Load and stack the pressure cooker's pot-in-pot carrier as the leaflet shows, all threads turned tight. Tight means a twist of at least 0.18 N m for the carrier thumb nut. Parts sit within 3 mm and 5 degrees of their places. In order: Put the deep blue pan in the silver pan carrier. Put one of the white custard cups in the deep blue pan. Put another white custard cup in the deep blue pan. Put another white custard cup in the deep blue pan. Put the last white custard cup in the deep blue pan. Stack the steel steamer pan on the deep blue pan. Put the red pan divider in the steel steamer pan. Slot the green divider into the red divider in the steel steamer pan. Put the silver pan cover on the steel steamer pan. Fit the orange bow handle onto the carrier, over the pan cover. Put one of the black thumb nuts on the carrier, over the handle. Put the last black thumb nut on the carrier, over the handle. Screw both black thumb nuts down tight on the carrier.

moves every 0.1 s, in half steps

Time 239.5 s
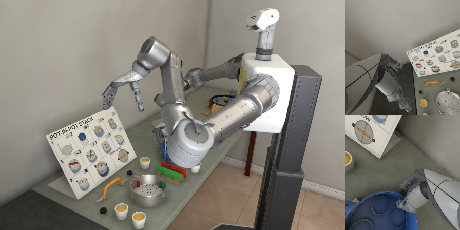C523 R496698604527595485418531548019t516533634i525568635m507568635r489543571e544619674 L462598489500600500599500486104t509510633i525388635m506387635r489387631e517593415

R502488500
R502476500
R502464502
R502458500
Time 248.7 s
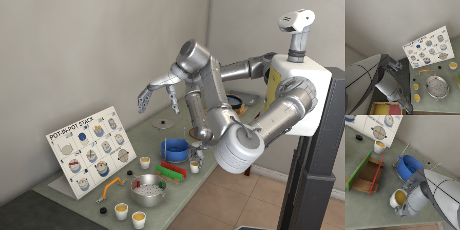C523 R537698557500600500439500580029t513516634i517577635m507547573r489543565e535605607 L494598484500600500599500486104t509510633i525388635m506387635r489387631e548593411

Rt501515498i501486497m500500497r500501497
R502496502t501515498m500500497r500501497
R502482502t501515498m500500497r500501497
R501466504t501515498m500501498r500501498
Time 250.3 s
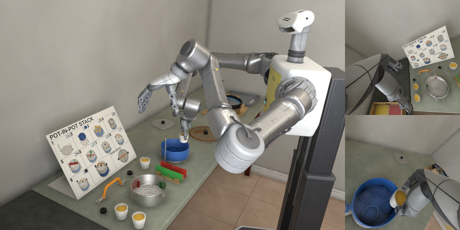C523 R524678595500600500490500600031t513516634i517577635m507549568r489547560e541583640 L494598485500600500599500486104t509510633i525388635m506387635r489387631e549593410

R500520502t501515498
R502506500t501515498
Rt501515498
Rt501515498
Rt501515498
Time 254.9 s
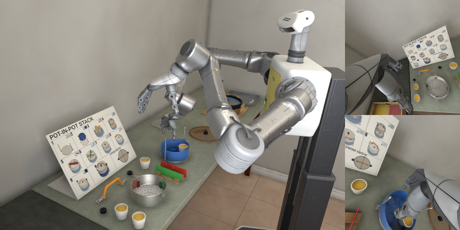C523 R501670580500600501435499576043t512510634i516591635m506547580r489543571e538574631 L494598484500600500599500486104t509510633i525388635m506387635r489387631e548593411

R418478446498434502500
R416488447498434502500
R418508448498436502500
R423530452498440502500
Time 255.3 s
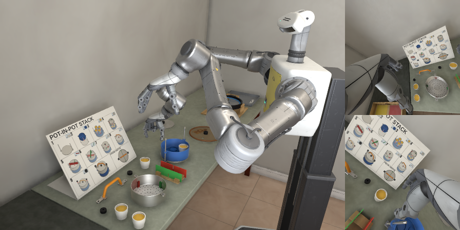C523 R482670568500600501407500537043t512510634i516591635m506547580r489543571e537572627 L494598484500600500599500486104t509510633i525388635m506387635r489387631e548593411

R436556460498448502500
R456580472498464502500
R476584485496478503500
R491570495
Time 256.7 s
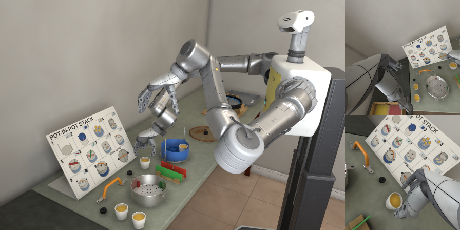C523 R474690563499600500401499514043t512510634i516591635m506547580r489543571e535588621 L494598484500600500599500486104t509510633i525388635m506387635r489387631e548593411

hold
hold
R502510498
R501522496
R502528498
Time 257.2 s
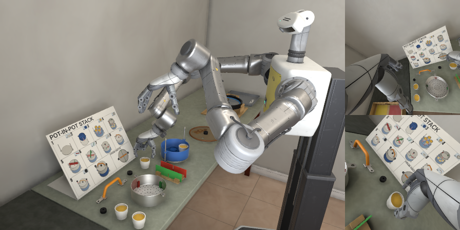C523 R474693562500600500401500514043t512510634i516591635m506547580r489543571e535590620 L494598485500600500599500486104t509510633i525388635m506387635r489387631e548593411

R502528500
R502524500
R502516502
R502506502
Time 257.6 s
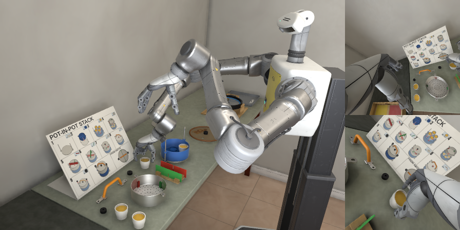C523 R473698562500600500401500514043t512510634i516591635m506547580r489543571e535594618 L494598485500600500599500486104t509510633i525388635m506387635r489387631e548593411

hold
hold
Rt500501500i500498500
Rt501504500i500494500
Rt501508500i500491500
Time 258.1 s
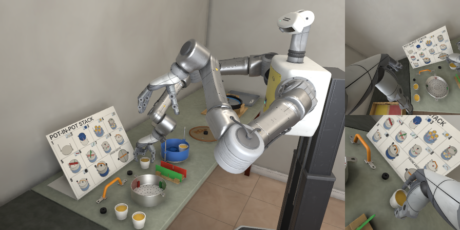C523 R473698562499600500401499514038t512513634i516587635m506547580r489543571e535594618 L494598484500600500599500486104t509510633i525388635m506387635r489387631e548593411

Rt502510500i500490500
Rt502509500i500495500
Rt499494500i500495500
Rt499499500
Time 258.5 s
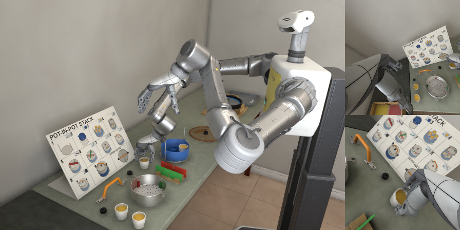C523 R473698562499600500401499514032t513515634i516581636m507547580r489543571e535594618 L494598484500600500599500486104t509510633i525388635m506387635r489387631e548593411

Rt500506499i501490498m500500497r500500497
Rt501514498i501487497
Rt500513498m500500497r500500497
Rt501515498i501486498m500500497r500500497
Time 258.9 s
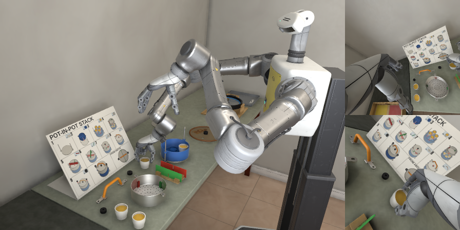C523 R473698562499600500401499514030t513517634i516578635m507547577r489544568e535594618 L494598485500600500599500486104t509510633i525388635m506387635r489387631e548593411

Rt501515498m500500497r500500497
Rt501515498m500500497r500500497
Rt501515498i502486497m500500497r500501497
Rt501515498m500500497r500501497
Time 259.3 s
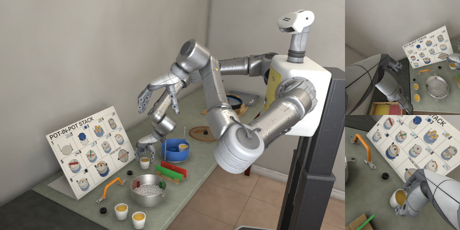C523 R473698562499600500401499514030t513517634i517578635m507547573r489544564e535594618 L494598485500600500599500486104t509510633i525388635m506387635r489387631e548593411

R502490502t501515498m500500497r500501497
R502472502t500515498m500500497
R504448503t501515498m500500497r500501498
R507420507500498498500t501515498m500501498
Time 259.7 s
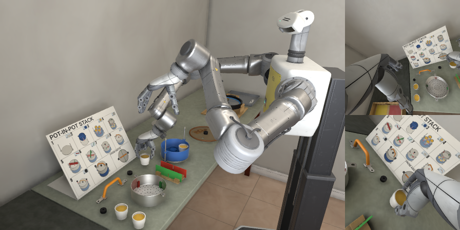C523 R474691562499600500401499513030t513517634i517578635m507548569r489545561e535590620 L494598484500600500599500486104t509510633i525388635m506387635r489387631e548593411

R517406518t501515498r499502499
R528402531500496500500t501515498m500501499
R540410543498492500500t501515498
R552424558500490498500t501515498
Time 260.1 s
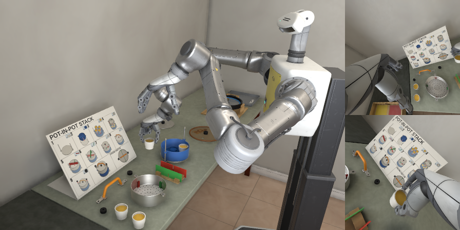C523 R480671569499600500400499509030t513517634i517578635m507549568r488547560e538574631 L494598484500600500599500486104t509510633i525388635m506387635r489387631e548593411

R562442570500490498500t501515498
R569456578500488498500t501515498
R571472581500488498500t501515498
R573484581500488498500t501515498
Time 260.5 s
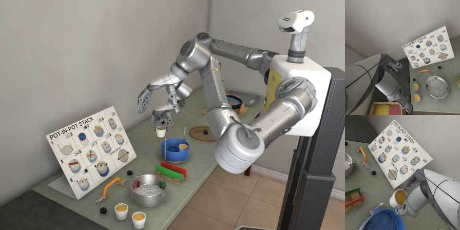C523 R494663585499600499400499501030t513517634i517578635m507549568r488547560e548564649 L494598485500600500599500486104t509510633i525388635m506387635r489387631e548593410

R573500581500488498500t501515498e558482575
R573516581500488498500t501515498e560492571
R564538570500488498500t501515498
R547560552500492498500t501515498
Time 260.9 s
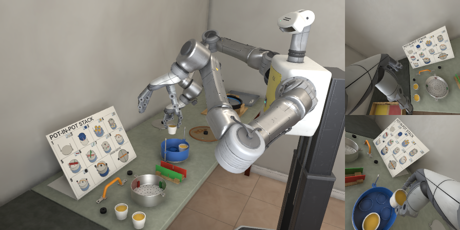C523 R508669601500600499400500492030t513517634i517578635m507549568r488547560e561563665 L494598485500600500599500486104t509510633i525388635m506387635r489387631e549593410

R529566532502496500500t501515498
R514556512502498500500t501515498
R506534501t501515498
R504512499500500500500t501515498
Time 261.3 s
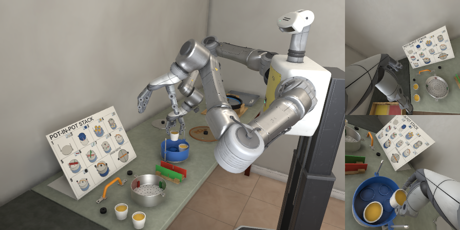C523 R511679604500600500400500490030t513517634i517578635m507549568r488547560e562571667 L494598485500600500599500486104t509510633i525388635m506387635r489387631e548593411

Rt501515498
Rt501515498
Rt501515498
Rt501515498
Rt501515498
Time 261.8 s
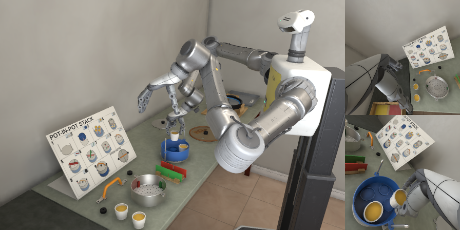C523 R511679604500600500400500490030t513517634i517578635m507549568r488547560e562571667 L494598485500600500599500486104t509510633i525388635m506387635r489387631e549593411

R500498498t501515498
Rt501515498
Rt501515498
Rt501515498
Rt501515498
R502500500t501515498
R500512500t501515498
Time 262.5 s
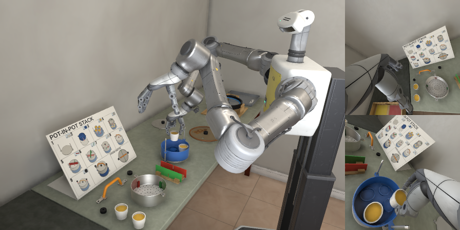C523 R510679603500600500400500490030t513517634i517578635m507549568r488547560e562572667 L494598485500600500599500486104t509510633i525388635m506387635r489387631e549593411

R498524500t501515498
R500538500t501515498
R502546502t501515498
R502544502t501515498
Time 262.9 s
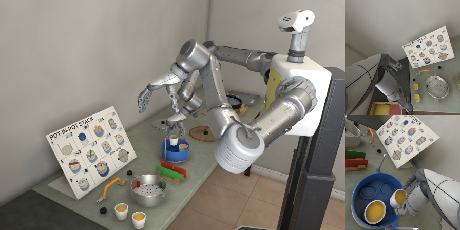C523 R510687604500600500400500490030t513517634i517578635m507549568r488547560e560578666 L494598485500600500599500486104t509510633i525388635m506387635r489387631e549593411

R504538499t501515498
R504526499t501515498e493522493
R502514500498500502500t501515498e495512495
R502510500t501515498
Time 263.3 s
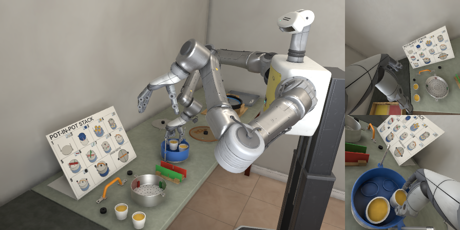C523 R510694603500600499400500490030t513517634i517578635m507549568r488547560e559583665 L494598485500600500599500486104t509510633i525388635m506387635r489387631e549593410

R502508502t501515498
R502504502t501515498
Rt501515498
Rt501515498
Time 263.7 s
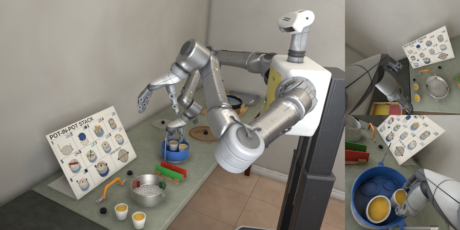C523 R510695604500600499400500490031t513516634i517578635m507549568r488547560e560584665 L494598485500600500599500486104t509510633i525388635m506387635r489387631e548593411

Rt501515498
Rt501515498
Rt501515498
Rt500508499i500493499
Rt500501500i500499500
Rt500499500i500501500
hold
Rt500499500i500501500
Rt500499500
Rt499496500i500504500
hold
Rt500498500i500504500m500499503r500499503
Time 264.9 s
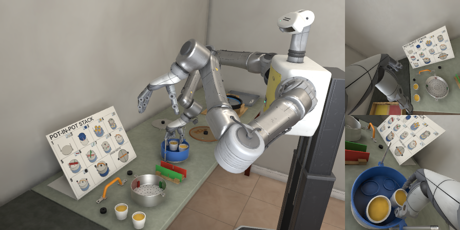C523 R510695604500600499400500490038t512511634i517583636m507549568r488547560e560584665 L494598485500600500599500486104t509510633i525388635m506387635r489387631e548593411

Rt500501500i500504500m500499506r500499505
Rt501503500m500500506r500499506
Rm500500507r500499506
Rm500500506r501499505
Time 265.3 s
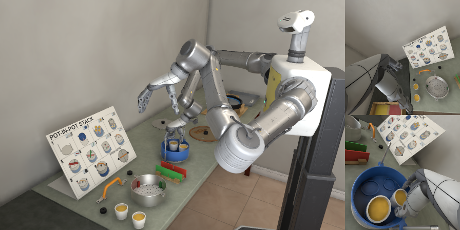C523 R510695604500600499400500490037t513514634i517587636m507548576r489545568e560584665 L494598485500600500599500486104t509510633i525388635m506387635r489387631e548593411

Rt500501500m500499505r501498504
hold
Lm500501500
Li497500500m499516499r500509501
Li494500500m498543486r499540495
